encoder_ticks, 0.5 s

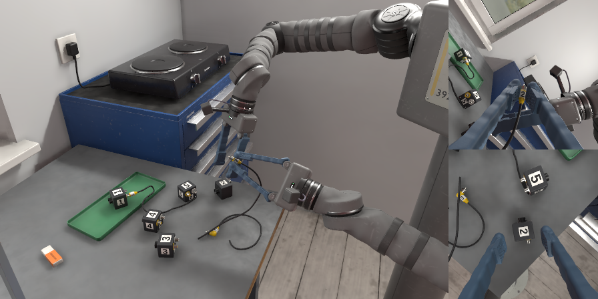R joints 56 71 -65 121 -143 95 22, 481 -351 93, 27 -1 -96, -2 -100 0, 56. L joints 36 11 -71 94 -64 -13 -21, 511 -243 178, 49 -86 16, -59 -19 78, 9. Camera 885 348 628, -43 -75 -51, -87 50 -1
2688,2853,1306,3427,417,3127,2299,56,2463,2171,1237,3121,1318,1902,1814,9

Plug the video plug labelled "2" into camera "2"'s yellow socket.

2689,2852,1305,3426,418,3129,2297,56,2486,2174,1045,3244,1793,1548,1650,0
